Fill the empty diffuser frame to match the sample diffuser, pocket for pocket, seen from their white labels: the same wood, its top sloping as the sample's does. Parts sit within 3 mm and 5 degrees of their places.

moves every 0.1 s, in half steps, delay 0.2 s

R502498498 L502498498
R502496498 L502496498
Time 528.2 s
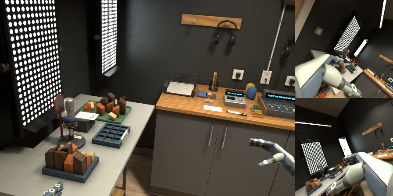C522 R602619427401513505500467594081t513490603i518589604m503590605r489590602e691658358 L463612360560510579579503439081t513510603i518411604m503411605r489410602e461648250

R502490498e500490500 L502490498e500490500
R500480498e500480500 L500480498e500480500
R500470498e500470500 L500470498e500470500
R502462498e500462500 L502462498e500462500
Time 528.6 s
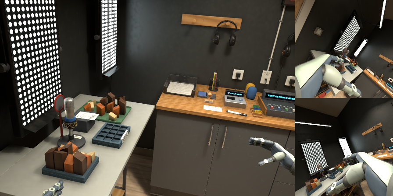C522 R602616427401513505500467594081t513490603i518589604m503590605r489590602e691656358 L463610360560510579579503439081t513510603i518411604m503411605r489410602e461646251

R502454498e500456500 L502454498e500456500
R502446498e498450502 L502446498e498450502
R502446498e499450504 L502446498e498450502
R500450498e500452502 L502450498e498452502
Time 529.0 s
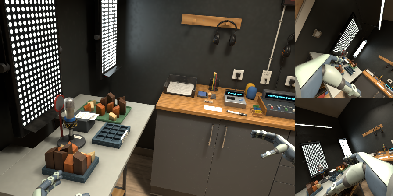C522 R602607427401513505500467594081t513490603i518589604m503590605r489590602e691647358 L463600360560510579579503439081t513510603i518411604m503411605r489410602e461637251

R500454498e500454502 L500454498e500456502
R502460498e500460500 L500458498e500460500
R502462498e500462500 L502462498e500462500
R502462498e500464500 L504462497e500464500
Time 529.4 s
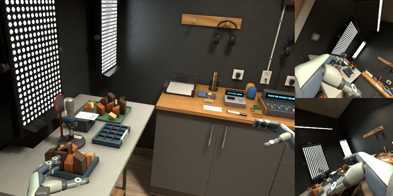C522 R602596427401513505500467594081t513490603i518589604m503590605r489590602e691637359 L463589360560510579579503439081t513510603i518411604m503411605r489410602e461627251

R502466498e500466500 L502466498e500466500
R502464498e500466500 L502466498e500464500
R502462498e500462500 L500464498e500462500
R502458498e500458500 L502458498e500460500
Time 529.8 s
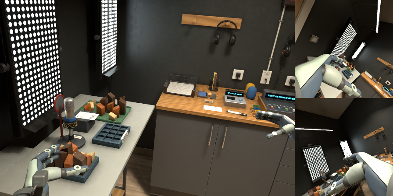C522 R602588427401513505500467594081t513490603i518589604m503590605r489590602e691629359 L463582360560510579579503439081t513510603i518411604m503411605r489410602e461620251

R502458498e500458500 L502456498e500460500
R500460498e500460502 L502460498e500460500
R500462498e500462500 L500462498e500462500
R502462498e500464500 L502462498e500464500
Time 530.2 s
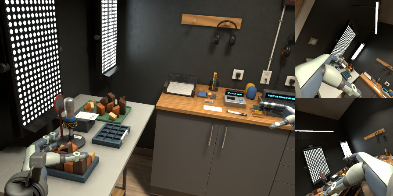C522 R602580427401513505500467594081t513490603i518589604m503590605r489590602e691621359 L463573360560510579579503439081t513510603i518411604m503411605r489410602e461611251

R502464498e500466500 L502464498e500464500
R502462498e500462500 L502462498e500462500
R502462498e500462500 L502462498e500464500
R502466498e500466500 L502464498e500466500
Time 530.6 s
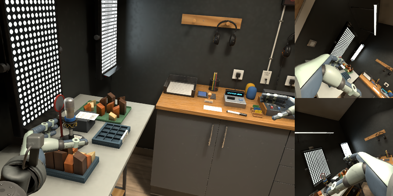C522 R602572427401513505500467594081t513490603i518589604m503590605r489590602e691613359 L463565360560510579579503439081t513510603i518411604m503411605r489410602e461603251

R502466498e500466500 L502466498e500466500
R502462498e500464500 L502462498e500464500
R500462498e500464500 L502464498e500464500
R502464498e500464500 L500464498e500464500
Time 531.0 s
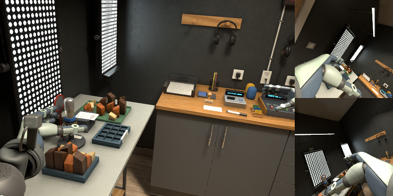C522 R602565427401513505500467594081t513490603i518589604m503590605r489590602e691605358 L463558360560510579579503439081t513510603i518411604m503411605r489410602e461595251

R502464498e500464500 L500464498e500464500
R501468496e500466498 L502468498e500468500
R499474496e500472498 L502474498e502474498
R502486498e500482498 L501484496e502482498
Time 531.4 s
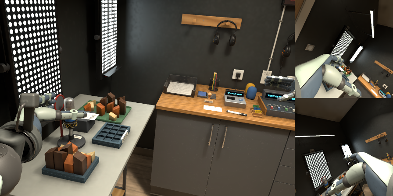C522 R602557427401513505500467594081t513490603i518589604m503590605r489590602e691598358 L463551360560510579579503439081t513510603i518411604m503411605r489410602e461588251

R502494498
hold
hold
hold
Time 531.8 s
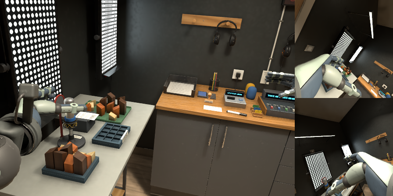C522 R602556427401513505500467594081t513490603i518589604m503590605r489590602e691596358 L463550360560510579579503439081t513510603i518411604m503411605r489410602e461586250

hold
B501498501
L502498498 B504495504
B507491507
B511487511
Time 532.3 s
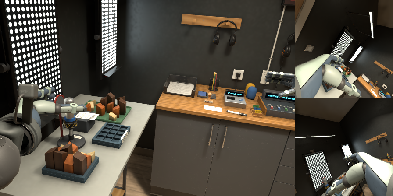C522 R602556428401513505500467594081t513490603i518589604m503590605r489590602e691596359 L463549360560510580580503440081t513510603i518411604m503411605r489410602e462586251

B514483514
B517479517
B520476519
B524472523
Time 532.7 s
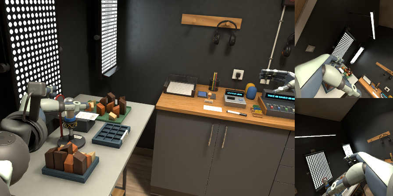C522 R600556437401513501496467594081t513490603i518589604m503590605r489590602e692596372 L464550364557510582582503443081t513510603i518411604m503411605r489410602e467586254

B527468526
B529465529
B532462531
B535459533
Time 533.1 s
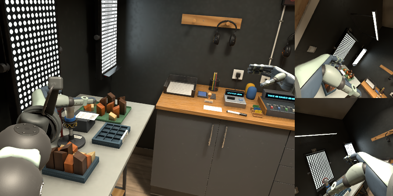C522 R595556454401513493489467594081t513490603i518589604m503590605r489590602e692596396 L465550370550510586586503449081t513510603i518411604m503411605r489410602e476586261

B537457535
B539454538
B541452540
B543450541
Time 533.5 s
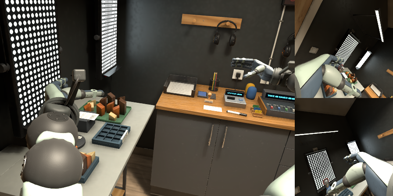C522 R587556476402513483479467592081t513490603i518589604m503590605r489590602e689596429 L467549380541510591591503459081t513510603i518411604m503411605r489410602e489586273

B545448543
B546447544
B547446545
B549444546
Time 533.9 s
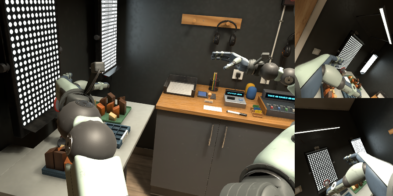C522 R574556503405513470468467589081t513490603i518589604m503590605r489590602e681596469 L467549392529510595596503471081t513510603i518411604m503411605r489410602e503586288

B549444547
B549443547
B549443547
B550443547
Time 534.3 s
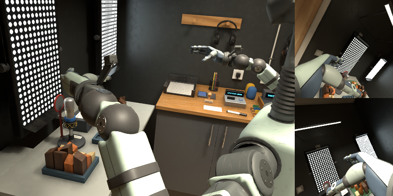C522 R555556529410513457456467583081t513490603i518589604m503590605r489590602e667596511 L465549404515510598599503484081t513510603i518411604m503411605r489410602e515586307

B549444547
B549444546
B548445546
B547446545
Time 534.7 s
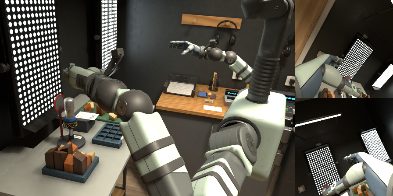C522 R530556556418513444443467575081t513490603i518589604m503590605r489590602e646596550 L461549418500510600600503500081t513510603i518411604m503411605r489410602e525586327

B545448543
B544449541
B542451540
B540454539
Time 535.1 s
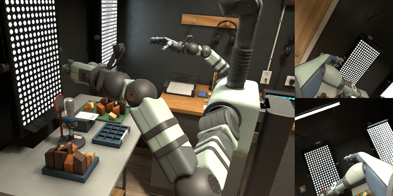C522 R507556574426513434434467567081t513490603i518589604m503590605r489590602e622596584 L456549429487510599599503513081t513510603i518411604m503411605r489410602e531586347

B537456536
B535458534
B533461532
B531464530
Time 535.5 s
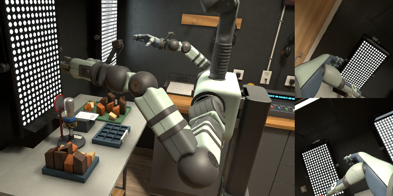C522 R489556586433513427428467561081t513490603i518589604m503590605r489590602e599596610 L451550436477510597597503522081t513510603i518411604m503411605r489410602e535586364

B527468526
B524471524
B521474521
B518478518
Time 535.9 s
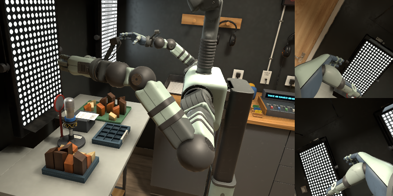C522 R472556595439513422423467555081t513490603i518589604m503590605r489590602e580596627 L447549442469510595595503530081t513510603i518411604m503411605r489410602e536586377

B515482514
B512486512
B508490508
B505494505
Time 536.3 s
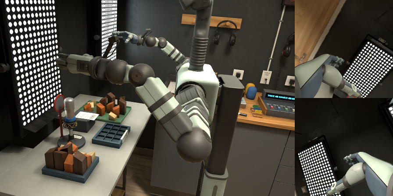C522 R462556599443513419421467551081t513490603i518589604m503590605r489590602e568596637 L444549446465510593594503535081t513510603i518411604m503411605r489410602e536586384

hold
hold
hold
hold
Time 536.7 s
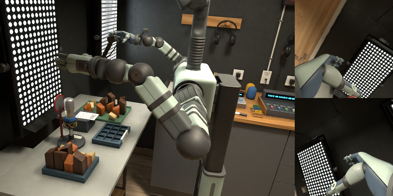C522 R460556599444513419420467550081t513490603i518589604m503590605r489590602e566596638 L444549446464510593593503536081t513510603i518411604m503411605r489410602e536586386

hold
hold
hold
hold
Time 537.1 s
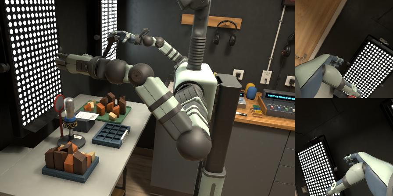C522 R460556599443513419420467550081t513490603i518589604m503590605r489590602e566596638 L444550445464510593593503536081t513510603i518411604m503411605r489410602e536586386

hold
hold
Rr500498500
Ri501500500m501500500r500479500
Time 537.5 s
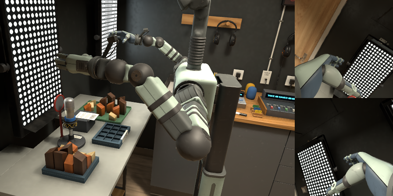C522 R460556599443513419420467550081t513490603i518589604m503590605r489590602e566596638 L444549445464510593593503536081t513510603i518411604m503411605r489410602e536586386

Ri502500500r501454487
Rm502500500r502451465
Rr502468455
Rr501490470
Rr501499486
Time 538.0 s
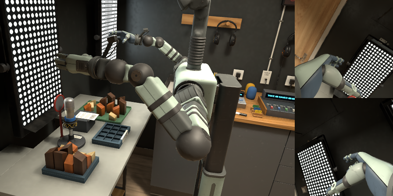C522 R460556599443513419420467550081t513490603i520589604m505590605r491535570e566596638 L444549446464510593593503536081t513510603i518411604m503411605r489410602e536586386

hold
R502500500502500500500t500502501i500495501m500498500
R498506502506502499500t500505501i500492501m500494500
R493514505511504496500t500508501i500490501m500491500
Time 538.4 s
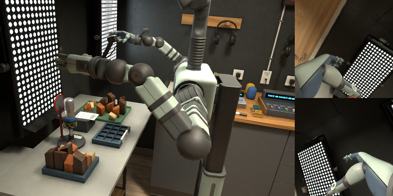C522 R460556599443513419420467550081t513489603i520589604m505590605r492534556e566596638 L444549446464510593593503536081t513510603i518411604m503411605r489410602e536586386

R486526511523506492500t500510501i500490500m500490500
R478534514533508490500t500511500i500496500m500490500
R471546518542512486500t500504500i500496500m500495500
R467554521548514485500t500504500m500496500
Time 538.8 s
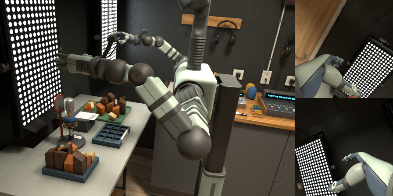C522 R458561601442526423420464548066t513499605i520576606m505579605r492534556e564593639 L444549446464510593593503536081t513510603i518411604m503411605r489410602e536586386

R465558521548514485500t500504500i500497500m500497500r500500499
R463560521548514483500t500516499i500493500m500492499r500500497
R460564524547516481500t500501500i501500500m500499500r499500500
R456568525547516481500i500502500m500502500
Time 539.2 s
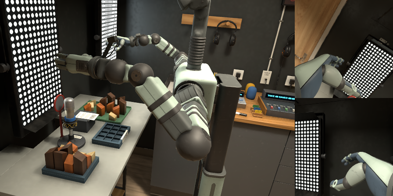C522 R450574606440556443420458542055t513506605i520573606m505573605r492534556e559586639 L444549446464510593593503536081t513510603i518411604m503411605r489410602e536586386

R454574525543516482500t500493500r500500501
R452576527541516480500
R452578527535516479500
R452580527531516480500
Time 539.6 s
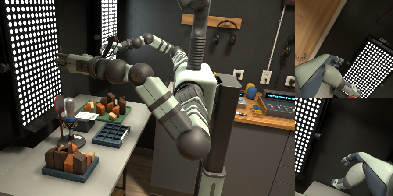C522 R440590612446579472418457537055t513506605i520573606m505573605r492534556e550578638 L444549445464510593593503536081t513510603i518411604m503411605r489410602e536586386

R453580529524516479500
R451580530521518480500
R451580530517518481500
R451578530512516479500
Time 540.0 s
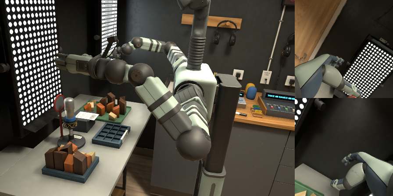C522 R430608620458591496415462538056t513505604i520573606m505574605r492534555e535571634 L444549445464510593593503536081t513510603i518411604m503411605r489410602e536586386

R457568529509514482500
R466558523508512486500e437508467
R479540516504510491500
R488524510501506494500 L504498501
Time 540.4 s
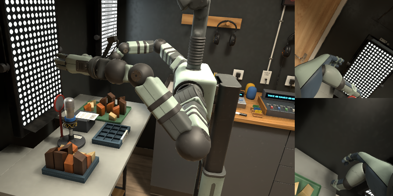C522 R420625626472596508415471544056t513505604i520573606m505574605r492534555e520569627 L443550445464510593593503536081t513510603i518411604m503411605r489410602e536586386

R497508505
hold
R502498502
hold
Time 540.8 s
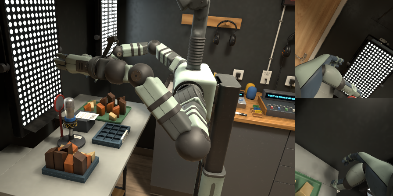C522 R417630628476597510416474547056t513505604i520573606m505574605r492534555e516570625 L444550445464510593593503536081t513510603i518411604m503411605r489410602e536586386

R504500499502500500500t500503500i500499500m500498500
R511506492504498497500i501500500m500499500
R519512482507492493500t500513500i500495500m500494500r500500499
R535522469511486486500t500501500i500499500m500498500r500499500
